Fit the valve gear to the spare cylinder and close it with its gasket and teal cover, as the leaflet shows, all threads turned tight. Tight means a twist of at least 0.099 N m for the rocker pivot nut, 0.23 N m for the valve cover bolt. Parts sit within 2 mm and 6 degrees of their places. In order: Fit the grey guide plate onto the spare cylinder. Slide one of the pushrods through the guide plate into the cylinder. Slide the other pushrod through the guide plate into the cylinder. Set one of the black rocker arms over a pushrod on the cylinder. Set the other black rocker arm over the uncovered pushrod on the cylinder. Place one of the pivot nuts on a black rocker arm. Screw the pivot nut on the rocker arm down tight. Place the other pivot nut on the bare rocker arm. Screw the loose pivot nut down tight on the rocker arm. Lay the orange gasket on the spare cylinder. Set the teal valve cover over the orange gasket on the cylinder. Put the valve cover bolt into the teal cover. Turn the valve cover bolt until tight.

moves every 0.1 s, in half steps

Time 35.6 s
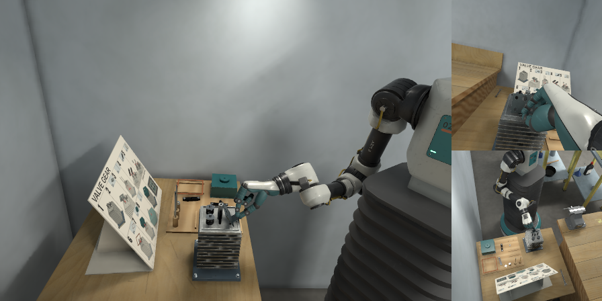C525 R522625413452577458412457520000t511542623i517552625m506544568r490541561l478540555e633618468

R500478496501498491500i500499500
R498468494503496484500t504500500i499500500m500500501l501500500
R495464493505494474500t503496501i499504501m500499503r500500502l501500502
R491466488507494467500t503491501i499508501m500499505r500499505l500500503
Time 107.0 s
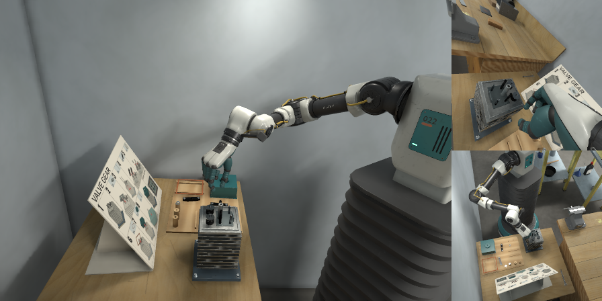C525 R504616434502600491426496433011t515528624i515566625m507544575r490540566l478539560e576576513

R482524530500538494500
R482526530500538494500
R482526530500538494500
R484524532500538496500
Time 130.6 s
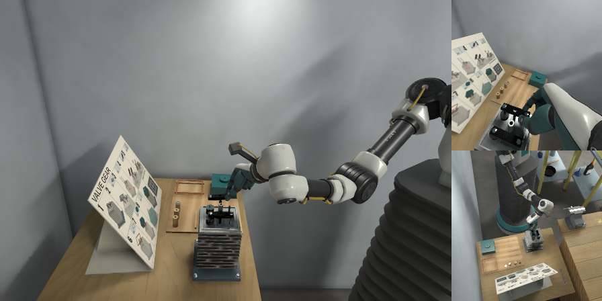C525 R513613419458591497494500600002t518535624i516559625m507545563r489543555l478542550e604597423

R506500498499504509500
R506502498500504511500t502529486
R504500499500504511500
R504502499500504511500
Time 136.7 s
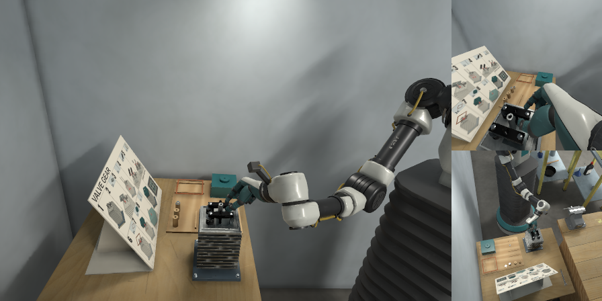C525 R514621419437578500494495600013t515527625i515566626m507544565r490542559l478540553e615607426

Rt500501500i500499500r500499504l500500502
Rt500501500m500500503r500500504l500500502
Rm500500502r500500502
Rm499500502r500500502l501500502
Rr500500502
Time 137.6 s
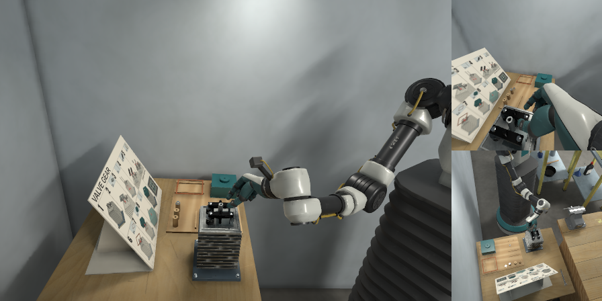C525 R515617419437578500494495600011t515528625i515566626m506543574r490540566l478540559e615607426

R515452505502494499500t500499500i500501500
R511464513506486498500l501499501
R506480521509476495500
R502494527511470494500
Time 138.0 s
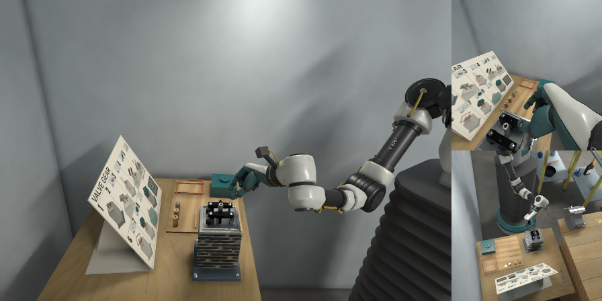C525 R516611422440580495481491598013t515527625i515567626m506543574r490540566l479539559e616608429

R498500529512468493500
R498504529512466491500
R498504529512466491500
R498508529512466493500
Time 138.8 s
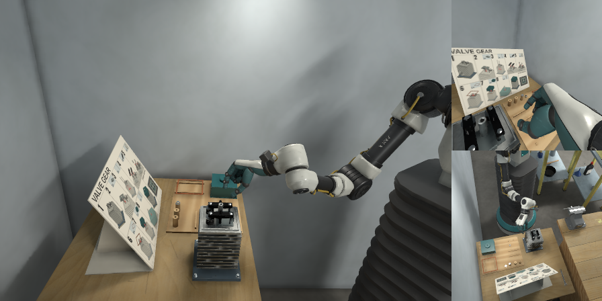C525 R514619435455588484435480573013t515527625i515567626m506543574r490540566l479539560e619614453

R497530527512466491500
R497530527512466491500
R497532527512466493500
R495534527512466493500
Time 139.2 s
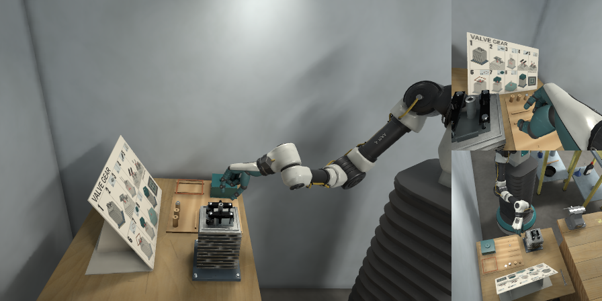C525 R513626440465592482418479552013t515527625i515567626m506543574r490540566l479539560e620613468

R495532527512466491500
R495532527512466491500
R497532527511466494500
R497534527512466493500
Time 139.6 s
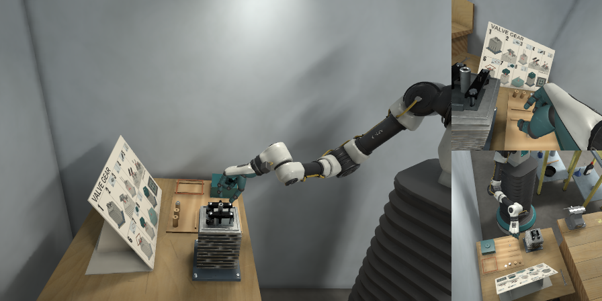C525 R512634446475595482406480528013t515527625i515567626m506543574r490540566l479539560e620610481

R495534527512466491500
R495534527512466491500
R495534527512466493500
R497534527512466493500
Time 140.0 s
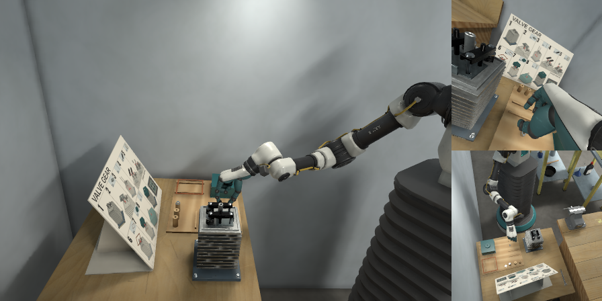C525 R511643453484598486401485502013t515527625i515567626m506543574r490540566l479539560e618605489

R496534525512466491500
R496534525512466491500
R495532526512466493500
R496532525512466493500
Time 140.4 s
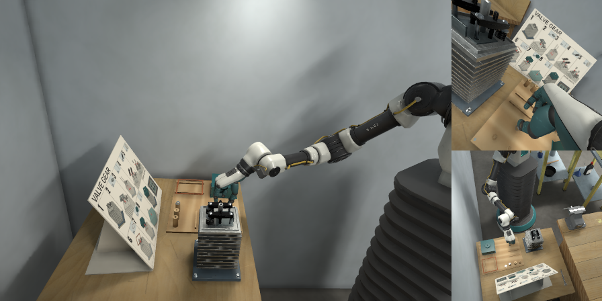C525 R511651458493599492403491476013t515527625i515567626m506543574r490540566l479539560e615601492

R496532525512466493500
R497534527512464493500
R496530525512466493500
R499518513507480495500
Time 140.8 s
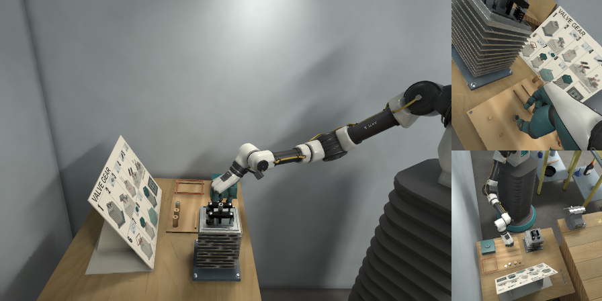C525 R510658464499600499412499453013t515527625i515567626m506543574r490540566l479539560e610599490

R501504504
hold
hold
hold
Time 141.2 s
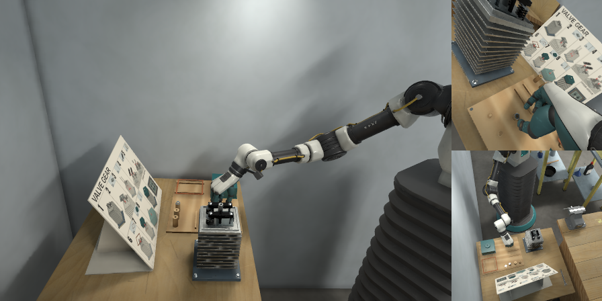C525 R510658464500600499412499453013t515527625i515567626m506543574r490540566l479539560e609599489

R503514497502498499500
R503530497
R503530497502498499500
R503520497
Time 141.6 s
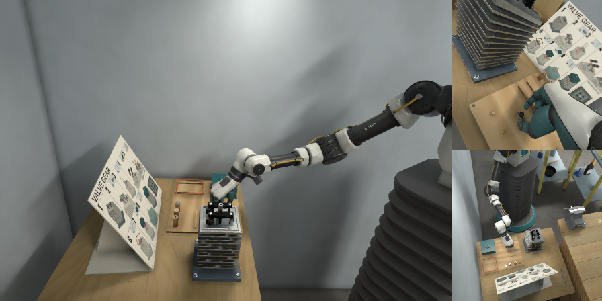C525 R510664464500600500413501451013t515527625i515567626m506543574r490540566l479539560e608600486

R504516499
R504514499
R502506499
hold
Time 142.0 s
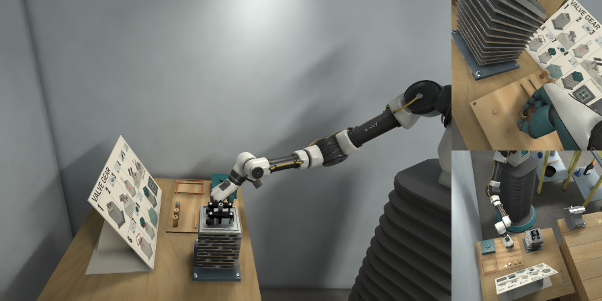C525 R510667464500600500413501451013t515527625i515567626m506543574r490540566l479539560e608601484

hold
Rt500506500i501494500
hold
Rt500506500i501493500
Rt500506500i500493500
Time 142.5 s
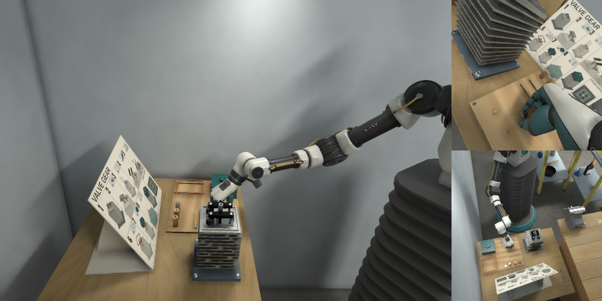C525 R510667464500600500413501451004t515533625i516561626m506543574r490540566l479539560e608601484

Rt500505500i500494500
Rt500505498i500495498
Rt501511496i502489496m500500498r500501498l500501498
Rt502517493i503483493m500500497r500500497l501500497
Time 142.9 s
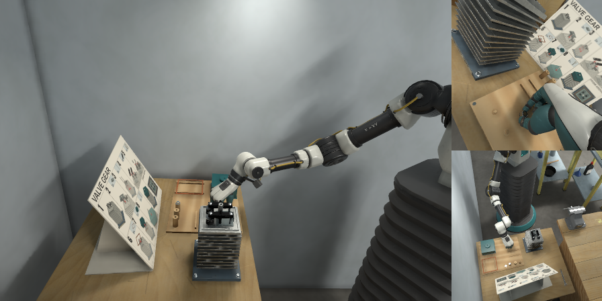C525 R510667464500600501413501451002t515534625i516559626m506543574r490540566l479539559e608601484

Rt502518494i503483493m500500497r500500497l501500497
Rt501518494i503482493m500500497r500500497l501500498
Rm500500497r500500497l500500498
Rm500500497r500500497l500500498
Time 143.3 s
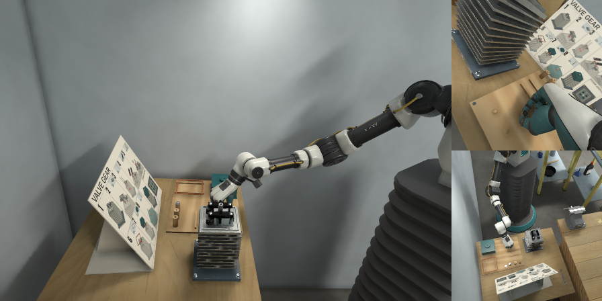C525 R510667464500600500413501451001t515535624i516558626m506544570r490540562l479539556e608601484

hold
R501492497t503518494m500500497r500501497l500501498
R502476493
R501454485
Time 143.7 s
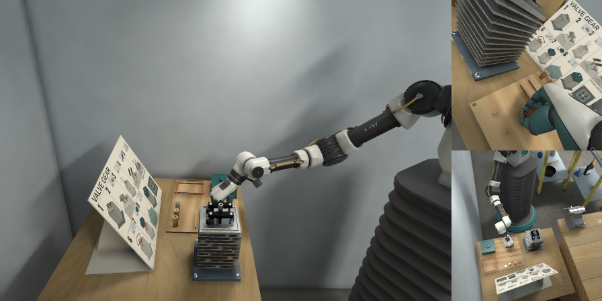C525 R510665463500600500413500451001t515535624i516558626m506544566r490540558l479540553e608601485

R503434467500504500500m500500497r500501498l500501498
R502420448500506500500
R500412438500506500500
R498408432500506500500m500501499r499501499l500501499
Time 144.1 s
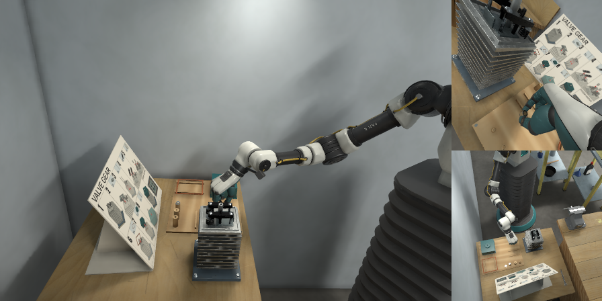C525 R510650454500600501411500454001t515535624i516558626m506544564r490541557l478541551e608600485

R498410432500506500500
R498410432500506500500
R498408432500506500500
R498410432500506500500
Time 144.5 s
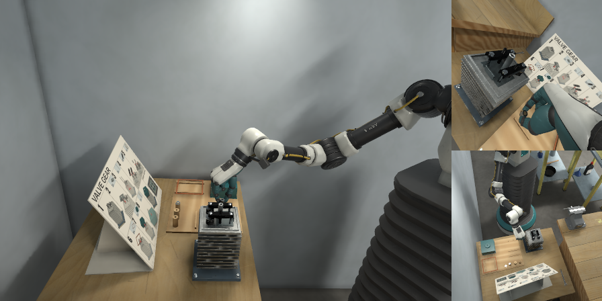C525 R509631440500600501409500458002t515535624i516558626m506545563r490542556l478542551e604601477

R498410432500506500500
R500412432500506500500
R499422423500506500500
R498442415500506500500
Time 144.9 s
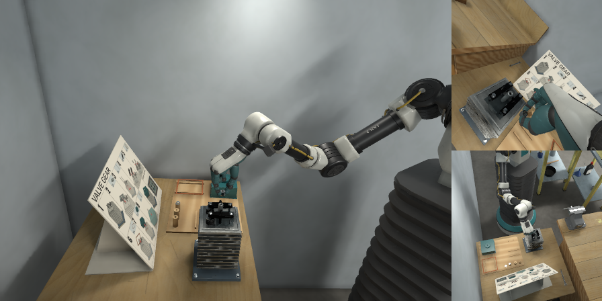C525 R508614425500600500407500463002t515535624i516558626m506545563r490542556l478542551e598600460

R499476406500508500500
R500502408500508500500
R501508440500506500500
R502502478
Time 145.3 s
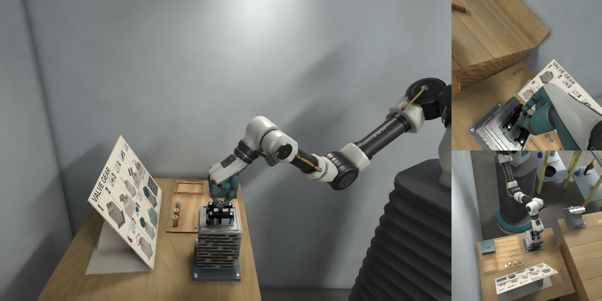C525 R508612408500600500405500468002t515535624i516558626m506545563r490542556l478542551e598598441

hold
R503496503
hold
hold
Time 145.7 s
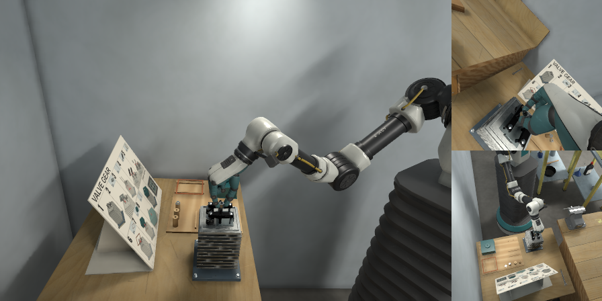C525 R508612408500600500405500468002t515535624i516558626m506545563r490542556l478542551e598598441

hold
hold
R504496499
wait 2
R504498499
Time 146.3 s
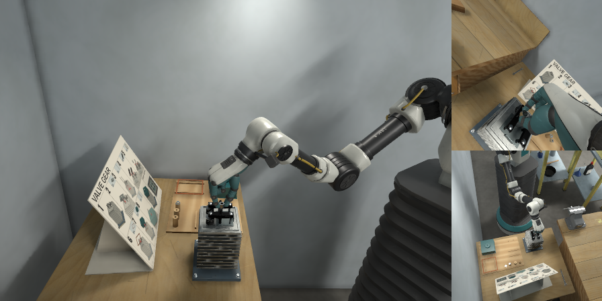C525 R508612408500600500405500468002t515535624i516558626m506545563r490542556l478542551e598598440

R502502499501500502500
R503506501
R504506500501500502500
R504504499
